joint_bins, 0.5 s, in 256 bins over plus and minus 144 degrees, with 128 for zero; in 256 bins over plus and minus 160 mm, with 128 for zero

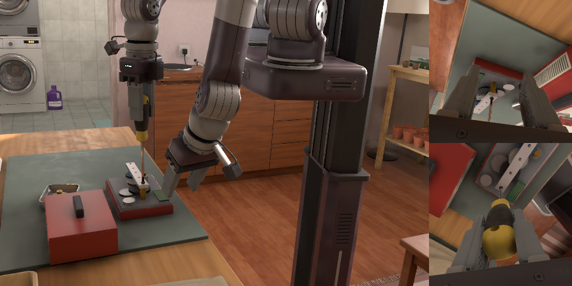R joints -49 45 20 65 0 50 -100, 388 192 1087, 0 0 -100, -50 -87 0, 32. L joints 49 11 83 71 51 35 -155, 308 322 970, 25 -40 -88, 86 51 1, 50. Torso joints 885. Base. Camera 352 1134 1331, -13 -94 -31, -99 12 4

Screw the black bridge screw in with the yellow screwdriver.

128 128 128 127 128 129 179 0 128 128 128 128 128 128 128 135 128 128 128 128
